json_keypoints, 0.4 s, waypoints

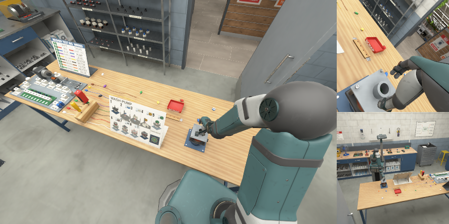R 415 246 195, 0 0 -100, 84 54 0, 66, tips 15 6 124, 23 88 125, 6 87 125. Base. Head 35 56. Camera -2 214 915, 46 32 -83, 57 -82 0
{"arm": {"points": [415.0, 246.2, 315.0, 378.2, 223.1, 195.1, 451.0, 269.5, 194.9], "thumb": [15.0, 6.3, 124.3], "index": [23.3, 87.9, 125.4], "middle": [6.5, 87.4, 125.2]}, "base": [0.0, 0.0, 0.000], "head": [0.612, 0.977]}

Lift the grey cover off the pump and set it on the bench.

{"arm": {"points": [415.1, 247.8, 279.0, 378.6, 224.0, 159.1, 451.3, 271.1, 158.9], "thumb": [15.1, 5.9, 124.3], "index": [23.3, 88.0, 125.4], "middle": [6.4, 87.0, 125.2]}, "head": [0.611, 0.976]}
